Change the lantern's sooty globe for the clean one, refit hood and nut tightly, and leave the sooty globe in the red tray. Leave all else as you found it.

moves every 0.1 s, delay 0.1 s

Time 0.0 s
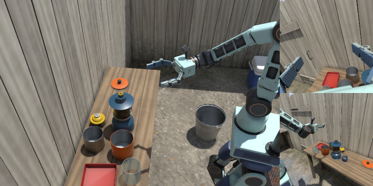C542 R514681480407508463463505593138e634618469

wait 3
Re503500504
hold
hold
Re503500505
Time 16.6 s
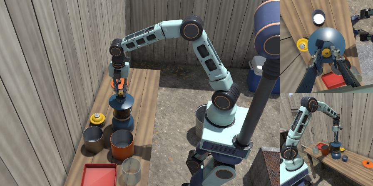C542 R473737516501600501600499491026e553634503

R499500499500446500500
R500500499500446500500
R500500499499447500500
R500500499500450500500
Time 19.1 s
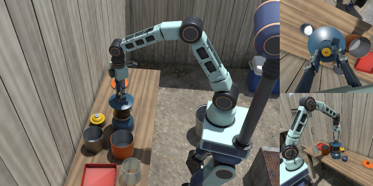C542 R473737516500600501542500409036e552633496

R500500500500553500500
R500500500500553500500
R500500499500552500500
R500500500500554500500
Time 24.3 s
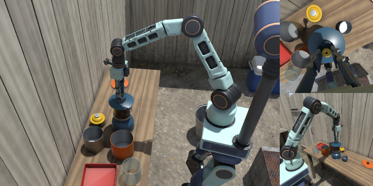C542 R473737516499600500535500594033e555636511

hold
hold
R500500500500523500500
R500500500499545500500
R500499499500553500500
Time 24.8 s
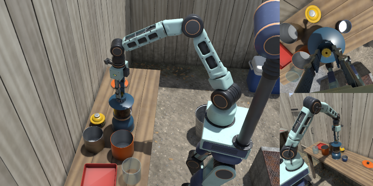C542 R473737516500600500547500588036e555636510

R500499500500553500500
R500500500500554500500
R500500500500554500500
R500500500500553500500
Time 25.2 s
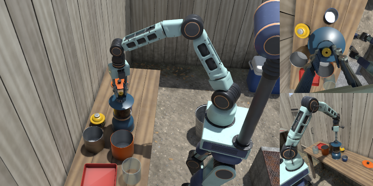C542 R473737516500600500596500527036e554634504

R500500500500553500500
R500500500500553500500
R500500500500554500500
R500500500500553500500
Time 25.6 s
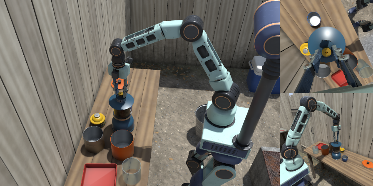C542 R473737516500600500586500449036e553634499

R500500500500554500500
R500500500500554500500
R500500500500554500500
R500500500500553500500
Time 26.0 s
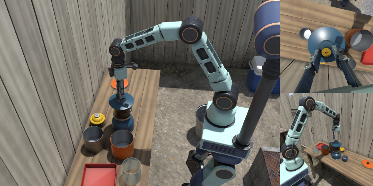C542 R473737516500600500523500403036e551633495

R500500500500553500500
R500500499499552500500
R500500499499553500500
R500500500500554500500
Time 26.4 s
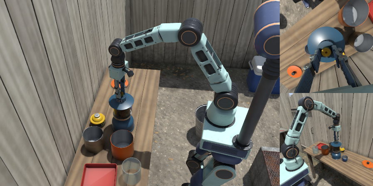C542 R473737516500600500446500416036e550633491

R500500500500553500500
R500500500500553500500
R500500500500553500500
R500500500500553500500
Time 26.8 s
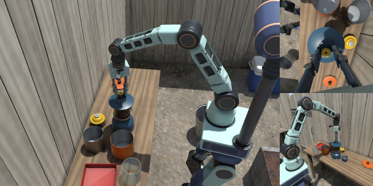C542 R473737516500600499402500481036e549633486

R500500500500553500500
R500500500500553500500
R500501500500550500500
R500501500500532500500
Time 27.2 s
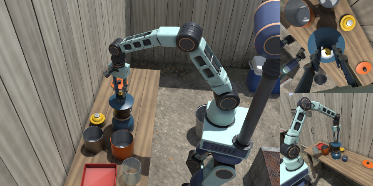C542 R473737516500600500418500557036e547634482

hold
hold
R500500500500499500484
hold
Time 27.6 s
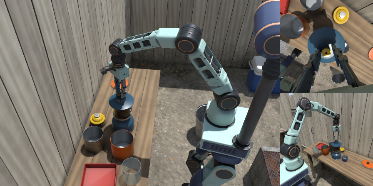C542 R473737516499600500437500578036e547634480

hold
hold
hold
hold
hold
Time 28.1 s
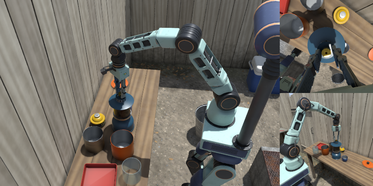C542 R473737516499600500437500577029e547634480

hold
hold
hold
R500500500500478500500
R500500500500456500500
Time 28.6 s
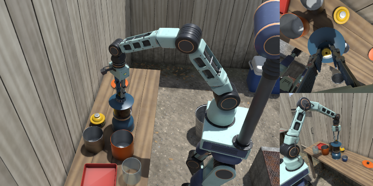C542 R473737516499600500437500577026e547634480

R500500500500447500500
R500500500500447500500
R499500500500446500500
R499499501500446500500
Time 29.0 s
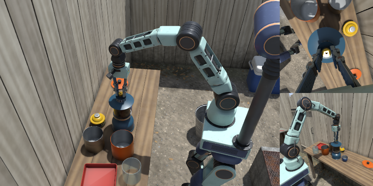C542 R473737516500600500401500516026e548634484

R499499501500447500500
R499499501501446500500
R499499500501447501500
R499499500500447500500
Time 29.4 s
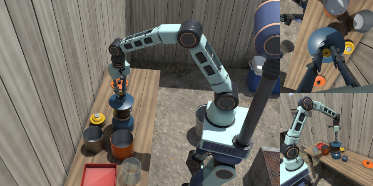C542 R473737516501600500420500440026e549633489

R498499500500446500500
R498499500500446500500
R499500500500447501500
R499500500500446501500
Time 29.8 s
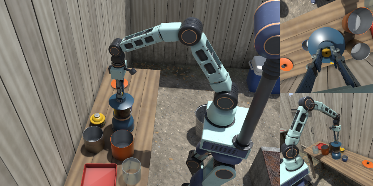C542 R473737516501600500488500401026e551633493

R498499500500446501500
R498499499500446500500
R499499499500446501500
R499499499500446501500
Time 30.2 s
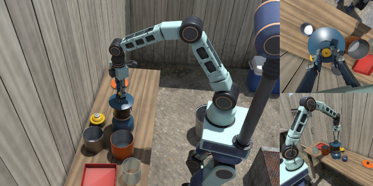C542 R473737516501600500563500423026e552634498

R499499499500447500500
R499499499500447500500
R499499499500447501500
R499499499500447500500
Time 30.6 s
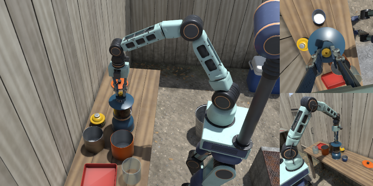C542 R473737516500600501600500492026e553634502

R499499499500446500500
R500499499500446500500e504504516
R500499499500447500500
R500499499500450500500
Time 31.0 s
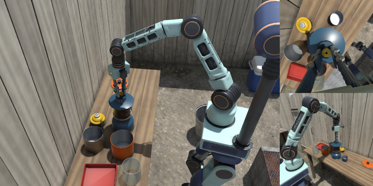C542 R473737516500600501575500566026e555635508

R500499499500469500500
R500499500499489500510
R500499500500498500500
R501500500
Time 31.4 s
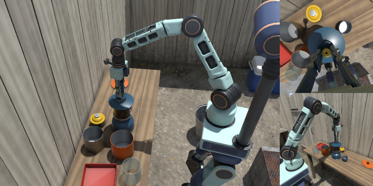C542 R473736516500600500536500593029e556637512

hold
hold
hold
hold
R500500500500523500500
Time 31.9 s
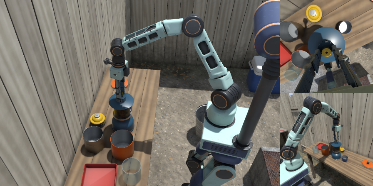C542 R473736516500600500535500593036e556636511

R500500500500545500500
R499500499499553500500
R500500500500553500500
R500500500500554500500
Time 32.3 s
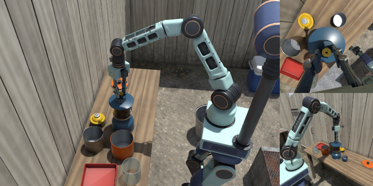C542 R473736516500600500578500563036e555635508

R500500499500554500500
R500500500500554500500
R500500500500553500500
R500500500500553500500
